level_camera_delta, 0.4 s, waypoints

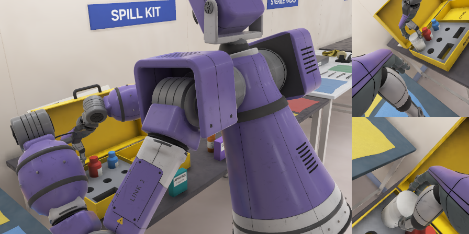R -367 523 1015, -1 100 0, -90 0 44, 50, tips 15 13 125, 24 79 125, 6 77 125, -10 43 56. L -320 437 718, 1 100 0, 38 0 -93, 96, tips 15 12 123, 21 -106 124, 4 -106 125, -13 -107 122. Base. Camera 649, -1 35 94, 100 4 0

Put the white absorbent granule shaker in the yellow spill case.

R500508500500500500485t501518497i499491499m500491498r500500500 L500499500 B500500500
